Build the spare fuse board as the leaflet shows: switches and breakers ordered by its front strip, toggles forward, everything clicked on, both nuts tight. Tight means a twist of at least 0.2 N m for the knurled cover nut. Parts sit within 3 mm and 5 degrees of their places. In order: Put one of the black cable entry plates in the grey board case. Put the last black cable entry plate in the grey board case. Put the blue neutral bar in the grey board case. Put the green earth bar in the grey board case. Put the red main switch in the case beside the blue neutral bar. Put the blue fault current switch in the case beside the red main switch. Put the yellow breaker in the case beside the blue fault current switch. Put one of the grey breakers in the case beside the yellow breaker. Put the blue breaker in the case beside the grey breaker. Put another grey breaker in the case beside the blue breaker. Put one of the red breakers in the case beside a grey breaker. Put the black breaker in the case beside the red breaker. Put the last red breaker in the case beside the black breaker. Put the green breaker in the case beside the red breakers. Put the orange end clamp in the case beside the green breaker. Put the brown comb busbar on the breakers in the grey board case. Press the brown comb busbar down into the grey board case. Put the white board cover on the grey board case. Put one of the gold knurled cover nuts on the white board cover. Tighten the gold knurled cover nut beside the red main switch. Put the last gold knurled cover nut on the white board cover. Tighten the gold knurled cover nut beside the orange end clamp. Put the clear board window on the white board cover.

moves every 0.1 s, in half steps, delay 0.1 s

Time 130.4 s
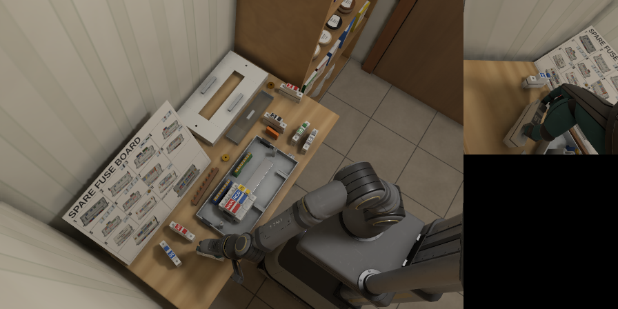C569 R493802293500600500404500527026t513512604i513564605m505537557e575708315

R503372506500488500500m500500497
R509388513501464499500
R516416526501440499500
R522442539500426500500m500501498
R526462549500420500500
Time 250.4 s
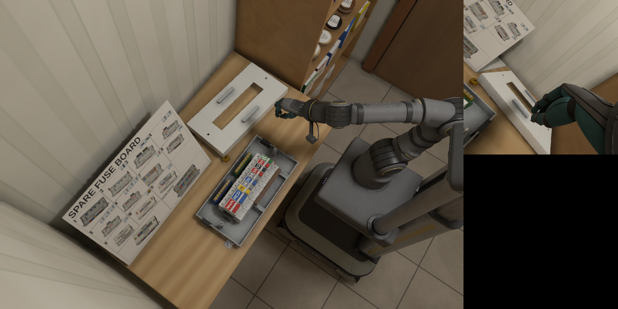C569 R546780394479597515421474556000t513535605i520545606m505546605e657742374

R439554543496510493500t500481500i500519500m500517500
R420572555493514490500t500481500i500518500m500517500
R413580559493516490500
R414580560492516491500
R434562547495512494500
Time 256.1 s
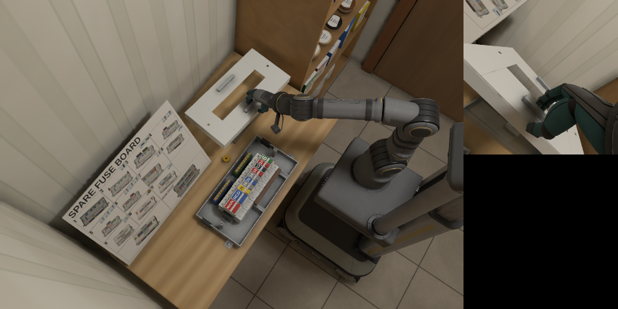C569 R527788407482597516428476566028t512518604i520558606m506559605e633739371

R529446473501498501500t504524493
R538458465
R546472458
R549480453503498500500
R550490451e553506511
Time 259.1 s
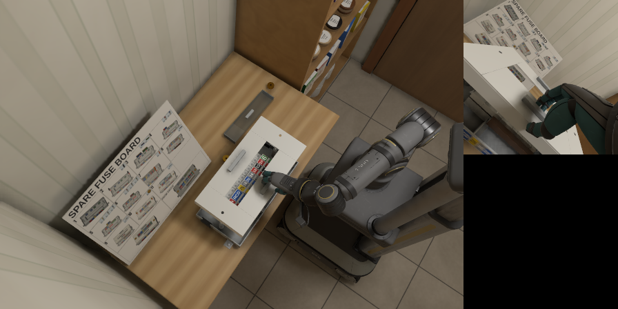C569 R537783336481596518423474558028t512518604i520558606m505559605e630739364

R499564493500498500500
R500560500
R501542501
hold
hold
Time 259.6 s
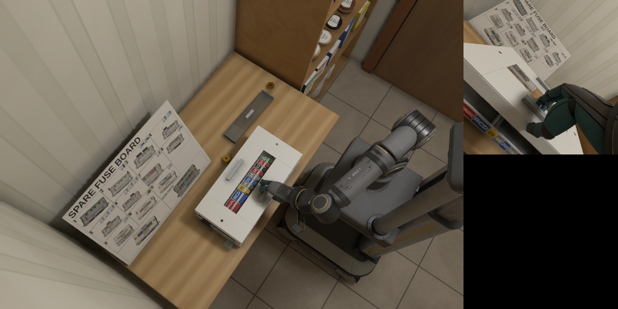C569 R536794335481597518422474557028t512518604i520558606m505559605e627739363

R500500503
hold
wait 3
Rt504524493
hold
hold
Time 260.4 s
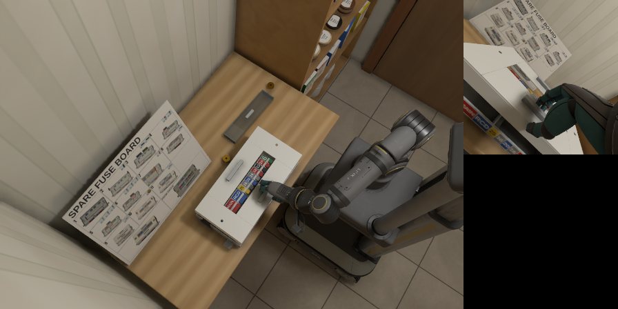C569 R536795335481597518422474557028t512518604i520558606m505559605e626739363

R500504503501502504500
R503512503
R501520501503502506500
R501520501
R501518501
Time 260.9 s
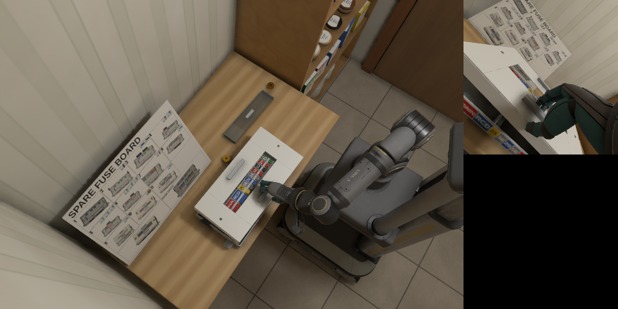C569 R536797335480596518423473558028t514518604i520558606m505559605e626739363

R500514503
R500510503
R500506503
hold
hold
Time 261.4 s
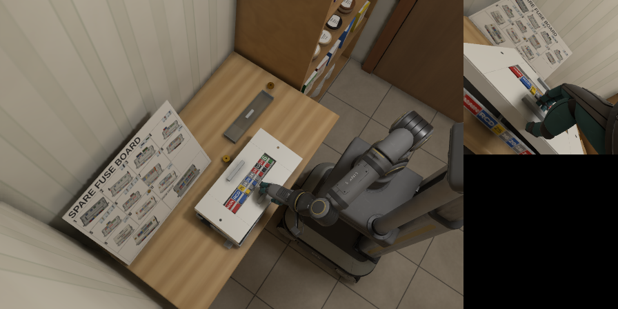C569 R536800335479596519423472558028t514518604i520558606m505559605e625740362

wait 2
Rt501524493
R501494501
R501488501
R501480501
R500476503
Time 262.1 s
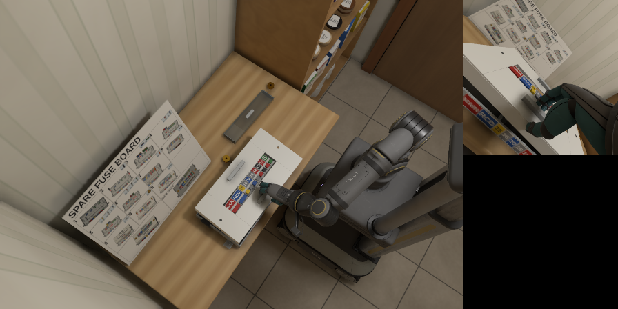C569 R536800335479596519424472558028t513518604i520558606m505559605e625740362

R500474503
R498476504499500499500
R498480504
R498486504
hold
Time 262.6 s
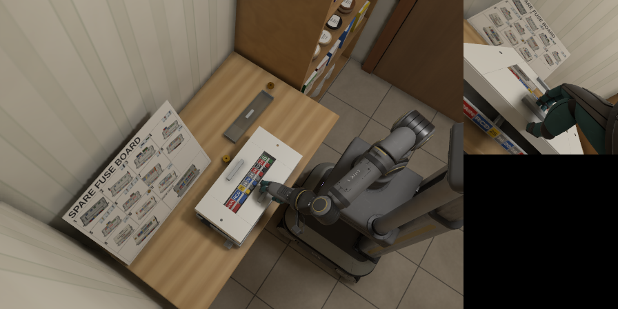C569 R536796335480596519423473558028t512518604i520558606m505559605e626739363

hold
hold
R501504501501498499500
R501512499503498500500
R501520499
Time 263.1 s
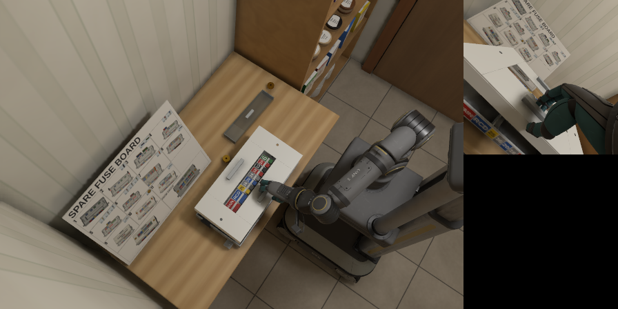C569 R536795335480596518423473558028t512518604i520558606m505559605e626739363

R501522499504498502500
R501518501
R501514501
R500510503
R500506503
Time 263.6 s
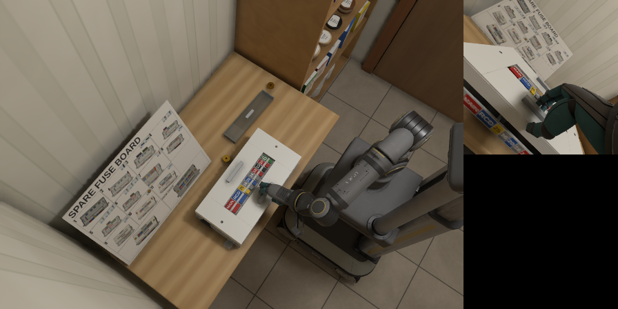C569 R536799335480596520422472557028t512518604i520558606m505559605e625740362

hold
hold
hold
R503500503500500503500t503524493m499489495
R504502502501500504500
R503502500
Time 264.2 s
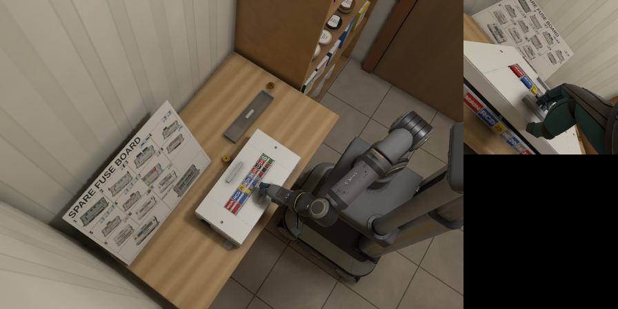C569 R536800335480596520422472557028t512518604i520558606m505559605e625740362

R499502499
R496500501500500500500
R496498504499500499500
R498496507496500496500
R498496507496500493500
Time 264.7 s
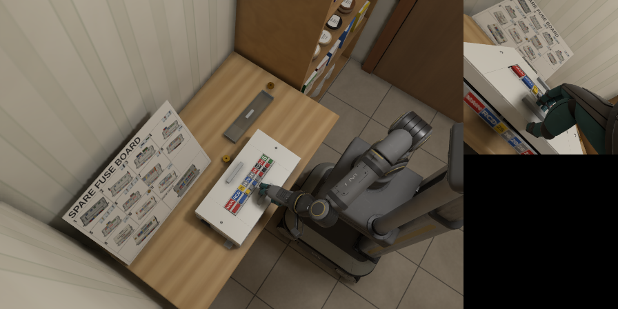C569 R536801335480596520422472557028t513518604i520558606m505559605e624740362

hold
R500496503497500497500
hold
hold
hold
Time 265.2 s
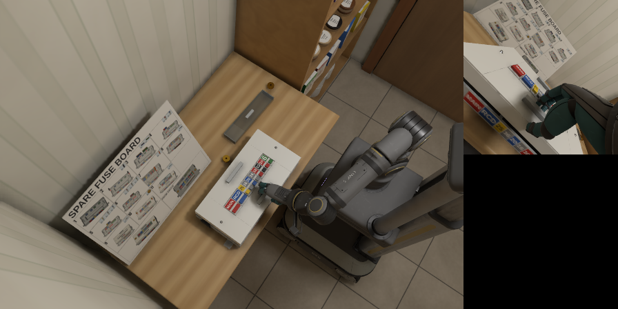C569 R536801335483597518422476557028t513518604i520558606m505559605e625740362

R500500503500500500500
R500504503499500499500
R500508503
R500510503
R501508501
R501506501500502500500
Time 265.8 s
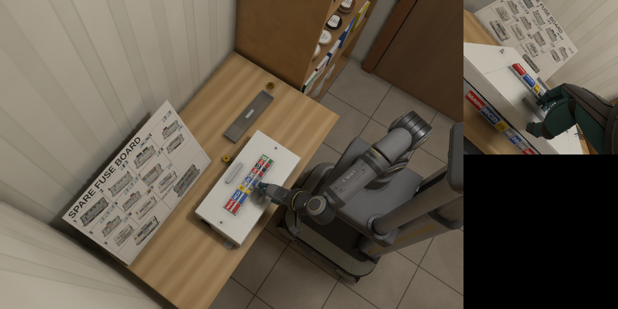C569 R536802335484597517421477557028t513518604i520558606m505559605e624740362

R501504501
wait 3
R500500503500500500500t501512498i499493499m500494498
Rt500499500i500499500m500499500
Ri500501500m500501500
Rt500499500i500502500m500502500
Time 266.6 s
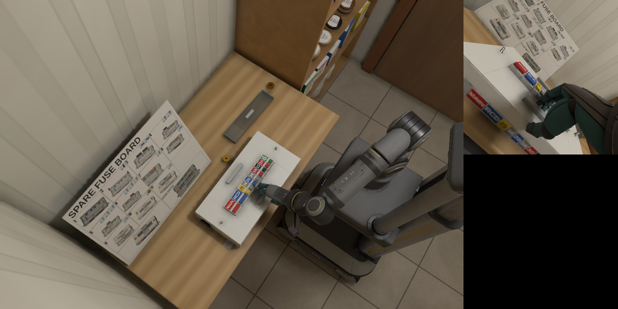C569 R536803335484597517422478558030t512516605i520559606m505560605e624740362

Rt500499500i500502500m500502500
Rt500498500i500503500m500503500
Rt500492500i500509500m500508500
Rt500493500m500507500
Rt500496500i500505499
hold
